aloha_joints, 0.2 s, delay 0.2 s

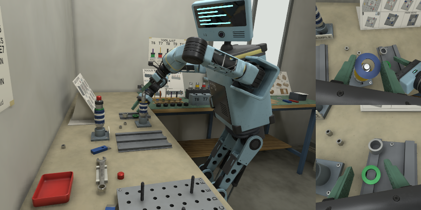R joints 107 43 -115 103 40 -33 -118, 590 -156 62, 62 35 -70, 49 -87 0, 61. L joints 129 13 -108 105 59 -65 -89, 545 -27 233, 69 -17 -71, -23 -97 0, 49. Torso joints 472. Base. Camera 619 1209 463, -13 -96 -26, -99 12 4
[2.248, 0.230, -1.893, 1.828, 1.035, -1.138, -1.561, 0.44, 1.871, 0.749, -2.003, 1.790, 0.703, -0.569, -2.053, 0.55, 0.472, 0.000, 0.000, 0.000]

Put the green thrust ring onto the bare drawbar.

[2.202, 0.224, -1.921, 1.838, 0.968, -1.131, -1.518, 0.32, 1.852, 0.745, -1.999, 1.780, 0.683, -0.564, -2.045, 0.55, 0.472, 0.000, 0.000, 0.000]
